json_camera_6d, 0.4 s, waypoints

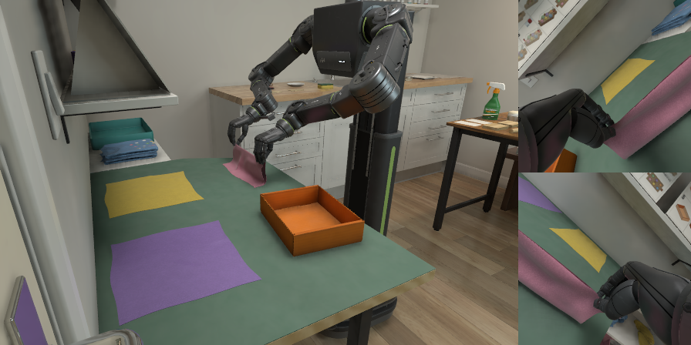R -92 -113 1245, -25 94 23, -86 -11 -50, 0, tips 14 30 103, 17 43 105, 3 38 105, -11 38 102, -23 40 92. L 0 -42 1062, -26 94 24, 87 12 47, 0, tips 14 -28 104, 18 -41 105, 4 -37 105, -10 -38 103, -23 -40 92. Base. Camera 435, -1 -93 -37
{"right": {"position": [-0.092, -0.113, 1.245], "rotation": [0.448, 0.323, -0.834, -0.859, -0.105, -0.502], "gripper": 0.000, "thumb": [0.014, 0.030, 0.103], "index": [0.017, 0.043, 0.105], "middle": [0.003, 0.038, 0.105], "ring": [-0.011, 0.038, 0.102], "little": [-0.023, 0.040, 0.092]}, "left": {"position": [0.000, -0.042, 1.062], "rotation": [-0.416, -0.329, 0.848, 0.872, 0.119, 0.474], "gripper": 0.000, "thumb": [0.014, -0.028, 0.104], "index": [0.018, -0.041, 0.105], "middle": [0.004, -0.037, 0.105], "ring": [-0.010, -0.038, 0.103], "little": [-0.023, -0.040, 0.092]}, "base": [0.000, 0.000, 0.000]}

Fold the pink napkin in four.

{"right": {"position": [-0.073, -0.087, 1.265], "rotation": [0.448, 0.329, -0.831, -0.850, -0.132, -0.510], "gripper": 0.000, "thumb": [0.017, 0.057, 0.090], "index": [0.016, 0.027, 0.097], "middle": [0.005, 0.029, 0.100], "ring": [-0.011, 0.038, 0.102], "little": [-0.023, 0.040, 0.092]}, "left": {"position": [0.020, -0.017, 1.081], "rotation": [-0.416, -0.333, 0.846, 0.864, 0.147, 0.482], "gripper": 0.000, "thumb": [0.016, -0.057, 0.090], "index": [0.015, -0.023, 0.096], "middle": [0.004, -0.029, 0.100], "ring": [-0.010, -0.038, 0.102], "little": [-0.023, -0.040, 0.092]}, "base": [0.000, 0.000, 0.000]}
